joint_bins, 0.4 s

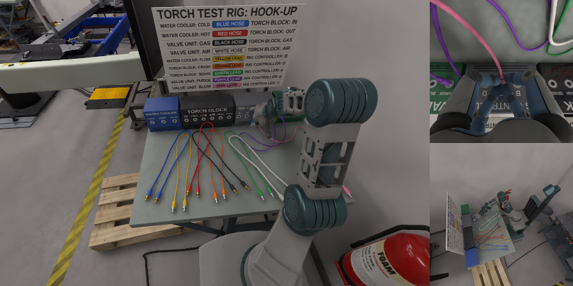R joints 44 -41 18 118 -2 3 -47, 688 -128 87, 65 1 -76, 53 71 46, 5, tips 0 -15 154, 21 0 157, 0 9 151, -10 0 153. Torso joints 578. Base. Head -6 49. Camera 18 155 688, 66 -7 -75, -10 -100 0

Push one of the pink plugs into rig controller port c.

128 128 128 128 128 128 128 0 128 128 128 128 128 128 128 128 128 128 128 128 128 128 128 128 128 128
